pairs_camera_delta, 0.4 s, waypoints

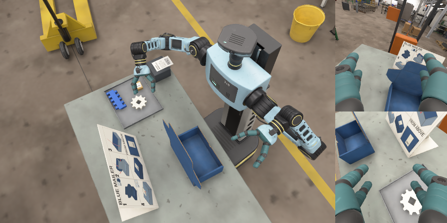R -124 -113 1582, 12 97 21, -98 8 16, 79, tips 19 -49 132, 19 47 132, -19 47 132, -19 -47 132. L 301 153 1150, -79 61 1, -60 -78 18, 112, tips 19 66 131, 19 -66 131, -19 -66 131, -19 66 131. Base. Camera 1530, -7 -49 -87

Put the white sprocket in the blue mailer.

R: position x=-53 y=+13 z=+135 rotation rx=+18.0 ry=+2.0 rz=+12.6 grip=+15 thumb thumb_x=+0 thumb_y=-7 thumb_z=-1 index index_x=+0 index_y=+8 index_z=-1 middle middle_x=+0 middle_y=+8 middle_z=-1 ring ring_x=+0 ring_y=-8 ring_z=-1 | L: position x=+0 y=+0 z=+0 rotation rx=-0.1 ry=+0.0 rz=+0.0 | base forward=+0 left=+0 turn_left=+0.0
